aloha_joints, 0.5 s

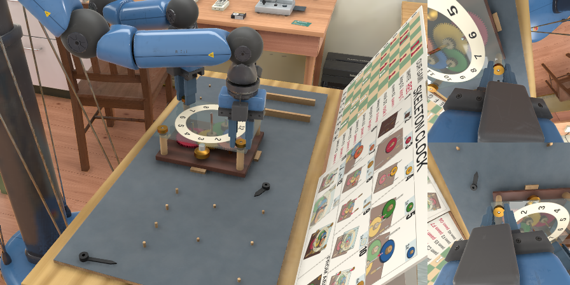R joints -11 32 62 0 -94 94, 607 -121 101, 0 0 -100, -99 -13 0, 24. L joints -26 5 101 0 -107 -94, 417 32 100, 0 0 -100, -86 51 0, 24. Torso joints 818. Base. Camera 822 -965 685, -26 79 -56, 95 31 0
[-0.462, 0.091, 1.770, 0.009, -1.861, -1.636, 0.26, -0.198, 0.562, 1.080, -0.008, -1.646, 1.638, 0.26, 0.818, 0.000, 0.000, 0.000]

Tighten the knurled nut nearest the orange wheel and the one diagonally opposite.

[-0.460, 0.085, 1.779, 0.009, -1.860, -2.661, 0.00, -0.199, 0.562, 1.081, -0.009, -1.649, 2.659, 0.00, 0.818, 0.000, 0.000, 0.000]
